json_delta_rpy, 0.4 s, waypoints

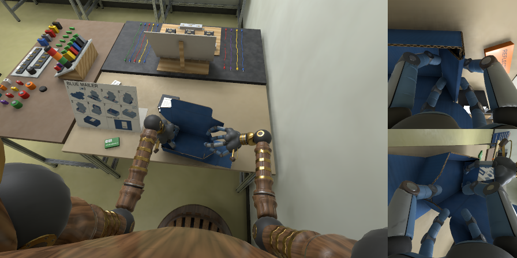R 558 -12 95, 5 85 -53, 73 33 60, 71, tips 0 -46 178, 45 0 179, 0 45 179, -31 7 172. L 575 238 51, 28 -9 -96, -59 77 -24, 51, tips 0 36 180, 48 0 179, 0 -34 179, -35 0 180. Base. Camera 99 11 1019, 49 8 -87, 16 -99 0

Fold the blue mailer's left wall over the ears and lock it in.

{"right": {"position": {"x": -0.9, "y": -0.5, "z": -4.5}, "rotation": {"roll": 0.1, "pitch": 0.8, "yaw": -0.1}, "thumb": {"thumb_x": 0.0, "thumb_y": 0.2, "thumb_z": 0.1}, "index": {"index_x": 0.4, "index_y": 0.0, "index_z": 0.1}, "middle": {"middle_x": -0.4, "middle_y": -0.1, "middle_z": -0.2}, "ring": {"ring_x": -14.7, "ring_y": -7.6, "ring_z": 5.6}}, "left": {"position": {"x": 1.3, "y": 2.9, "z": -5.6}, "rotation": {"roll": 0.0, "pitch": 0.0, "yaw": -0.1}, "grip": 0.13, "thumb": {"thumb_x": 0.0, "thumb_y": -10.5, "thumb_z": -4.4}, "index": {"index_x": -13.3, "index_y": 0.3, "index_z": -3.6}, "middle": {"middle_x": 0.3, "middle_y": 13.6, "middle_z": -5.6}, "ring": {"ring_x": 15.0, "ring_y": -0.5, "ring_z": -6.3}}, "base": {"forward": 0.1, "left": 0.0, "turn_left": 0.0}}
